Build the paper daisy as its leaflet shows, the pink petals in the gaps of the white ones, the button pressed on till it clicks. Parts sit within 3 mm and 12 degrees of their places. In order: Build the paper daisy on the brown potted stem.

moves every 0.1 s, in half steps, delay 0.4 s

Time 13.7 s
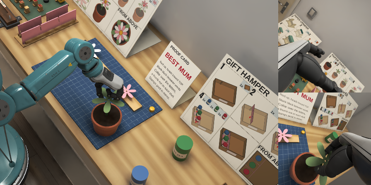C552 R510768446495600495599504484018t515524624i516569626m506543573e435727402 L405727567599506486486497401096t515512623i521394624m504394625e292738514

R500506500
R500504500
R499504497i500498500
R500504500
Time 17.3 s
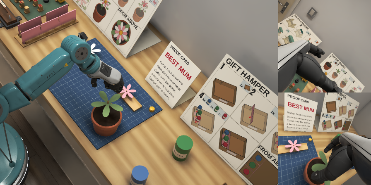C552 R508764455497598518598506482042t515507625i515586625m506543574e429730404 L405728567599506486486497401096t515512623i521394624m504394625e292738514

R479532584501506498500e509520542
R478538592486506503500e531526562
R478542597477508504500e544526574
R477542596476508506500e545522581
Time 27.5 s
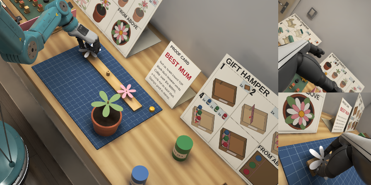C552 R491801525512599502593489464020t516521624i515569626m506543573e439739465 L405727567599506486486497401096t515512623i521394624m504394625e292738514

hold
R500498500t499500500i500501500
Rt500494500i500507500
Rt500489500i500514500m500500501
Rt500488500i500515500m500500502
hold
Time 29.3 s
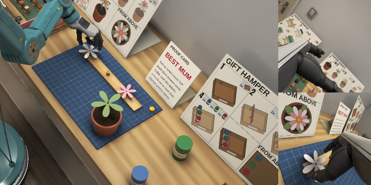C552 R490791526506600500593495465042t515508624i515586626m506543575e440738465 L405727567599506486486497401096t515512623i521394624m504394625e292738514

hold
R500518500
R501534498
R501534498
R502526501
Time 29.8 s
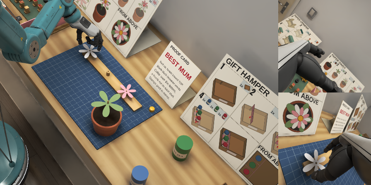C552 R490792526503600499594496465042t515508624i515586626m506543575e441738466 L405727567599506486486497401096t515512623i521394624m504394625e292738514

R500514500
R500506500
hold
hold
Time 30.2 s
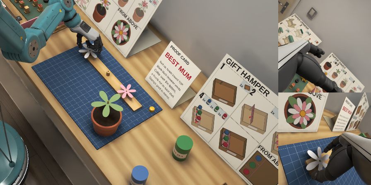C552 R490799526503600499594496465042t515508624i515586626m506543575e440738467 L405727567599506486486497401096t515512623i521394624m504394625e292738514

Rt500503500i500498500
Rt500509500i500493500
Rt500512500i500489500
Rt500511500i500489500
Rt500505500
Rt500499500i500498500m500500499
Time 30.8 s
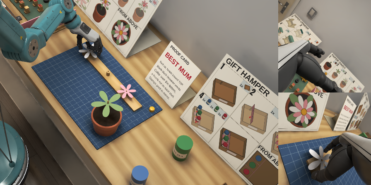C552 R490799526503600499594496465041t515509624i515586626m506543575e440738467 L405727567599506486486497401096t515512623i521394624m504394625e292738514

Rt501500500i500498500
Rt500501500m500500498
Ri500497500
Rt500502499i500497499
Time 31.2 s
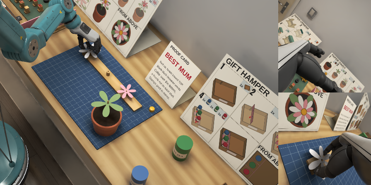C552 R490799526503600499594496465024t515520625i515574626m506543575e440738467 L405727567599506486486497401096t515512623i521394624m504394625e292738514

Rt500503499
R500496500t500503500
R501478496
R503460488e511502478
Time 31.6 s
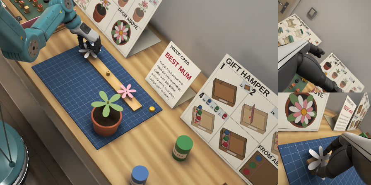C552 R490799526503600499594496465024t515519625i515573626m506543573e440738467 L405727567599506486486497401096t515512623i521394624m504394625e292738514

R509452461500498500500
R517450431500494500500
R520450411500494500500
R523450406500494500500
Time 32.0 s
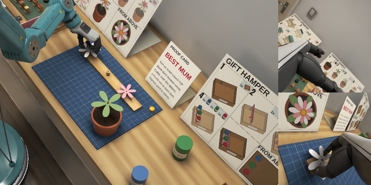C552 R490796525504600499594496465023t515520625i515572625m506543572e441738465 L405728567599506486486497401096t515512623i521394624m504394625e292738514

R523450404498494499500
R523450404498494499500
R523450404500494500500e519478404
R525450405500494500500
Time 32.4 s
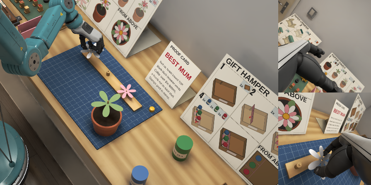C552 R493787513504600500595496468022t515520625i515572625m506543572e443740451 L405727567599506486486497401096t515512623i521394624m504394625e292738515

R525452405498494499500
R523454406498494499500
R523460406500494500500
R523468406500494500500
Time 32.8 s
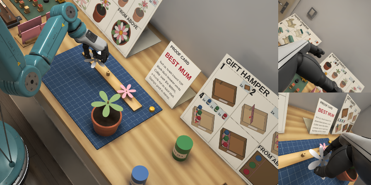C552 R498776492504600500596496473022t515520625i515572625m506543572e446737431 L405728567599506486486497401096t515512623i521394624m504394625e292738515

R525480406500494500500
R524488408498494499500e476450426
R522492412498494499500e472452435
R520496418e468460446
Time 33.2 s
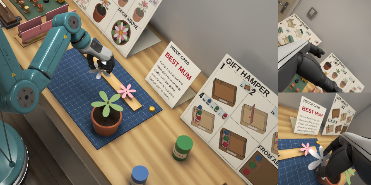C552 R504766470504600500597496478022t515520625i515572625m506543572e446727407 L405727567599506486486497401096t515512623i521394624m504394625e292738515

R514508439500498500500
R508518464
R504514484
hold
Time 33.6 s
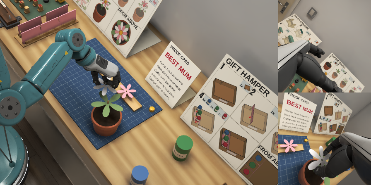C552 R509763451504600500598496482022t515520625i515572625m506543572e440717393 L405727567599506486486497401096t515512623i521394624m504394625e292738515

hold
hold
R500504500
R500508500
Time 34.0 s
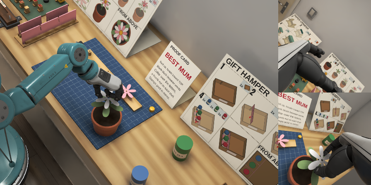C552 R510765444504600501598496483022t515520625i515572625m506543572e437716390 L405728567599506486486497401096t515512623i521394624m504394625e292738514

R498510499
R498510499
R500510500
R499510502
R499508502
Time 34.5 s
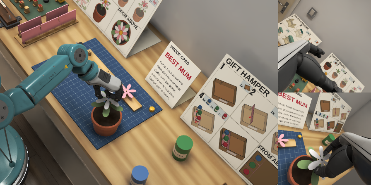C552 R510766444504600500598496483022t515520625i515572625m506543572e437716391 L405727567599506486486497401096t515512623i521394624m504394625e292738514

R500506500
R500504500
hold
hold
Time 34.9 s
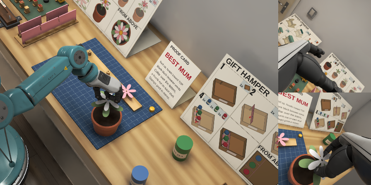C552 R510768444504600500598496483022t515520625i515572625m506543572e436717391 L405727567599506486486497401096t515512623i521394624m504394625e292738514

hold
Rt501500500i500500501
R500498500t500495500i500505501m500500501
Rt500490500i500510500m500500502
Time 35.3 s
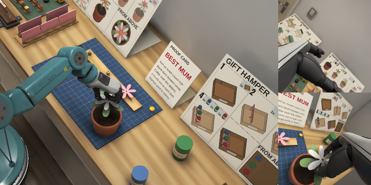C552 R510769444504600500598496483022t515521625i515571625m506543572e436717391 L405727567599506486486497401096t515512623i521394624m504394625e292738514

Rt500490500i500511500
hold
hold
hold
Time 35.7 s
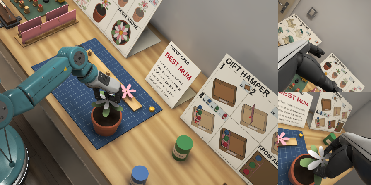C552 R510769444504600500598496483026t515518625i515575626m506543573e436717391 L405727567599506486486497401096t515512623i521394624m504394625e292738514

hold
R503478503
R506462511503500499500
R512470524514500497500
R520490536527502498500e503512510
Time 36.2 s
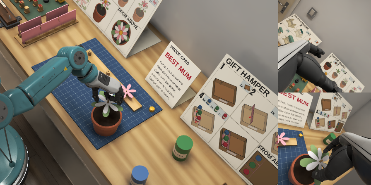C552 R510769444504600500598496483039t515510625i515584626m506543574e436717391 L405727567599506486486497401096t515512623i521394624m504394625e292738514

R526502547534504496500e503520519
R530506553536506495500e500526526
R528512554536506495500
R527518552534506496500
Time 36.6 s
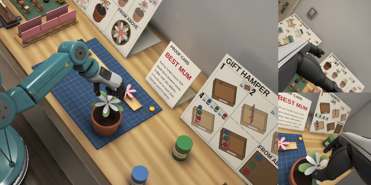C552 R511764447506600504598495483039t515510625i515584626m506543574e437717392 L405727567599506486486497401096t515512623i521394624m504394625e292738514

R526526549525506497500
R524534548513506499500
R521544545492508503500
R520550542474510507500
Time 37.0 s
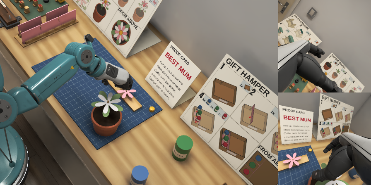C552 R518765460509594532597498478039t515510625i515584626m506543574e437724399 L405727567599506486486497401096t515512623i521394624m504394625e292738514

R519558540467510508500
R516562535465508507500
R515564532467508508500
R513560531469508507500
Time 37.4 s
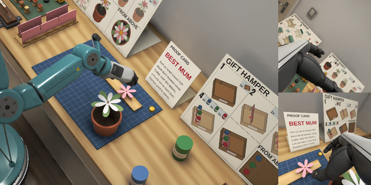C552 R523773470510593534596500472039t515510625i515584626m506543574e443730411 L405727567599506486486497401096t515512623i521394624m504394625e292738514

R509546525474506505500
R506530517483504504500
R503514508
R502504501497502501500
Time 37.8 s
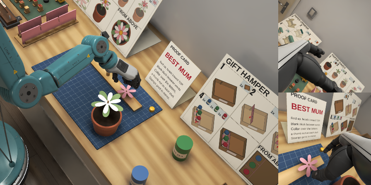C552 R526785475506599512594498467039t515510625i515584626m506543574e449734424 L405727567599506486486497401096t515512623i521394624m504394625e292738514

hold
hold
R498518499
R498534499e501500503
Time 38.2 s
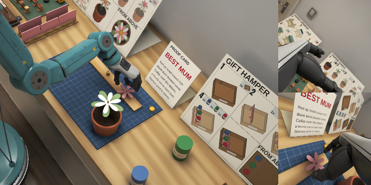C552 R528792479503600499593497464039t515510625i515584626m506543574e453735435 L405727567599506486486497401096t515512623i521394624m504394625e292738514

R500536500
R503526499
R500516500
hold
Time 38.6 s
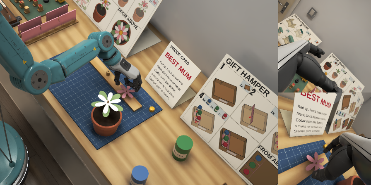C552 R527795479503600499593497464039t515510625i515584626m506543574e453735436 L405727567599506486486497401096t515512623i521394624m504394625e292738514

hold
hold
R500498500t500507500i500496500
Rt500513500i500490500
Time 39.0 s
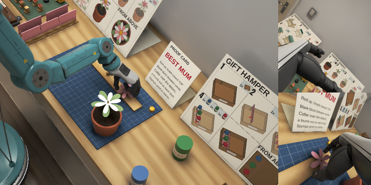C552 R528799478503600499593497464039t515510625i515584626m506543574e453735437 L405727567599506486486497401096t515512623i521394624m504394625e292738514

Rt500513500i500490500
Rt500510500i500488500
Rt500500499i500497499m500500499
Rt500501499i500496499
Rm500500499
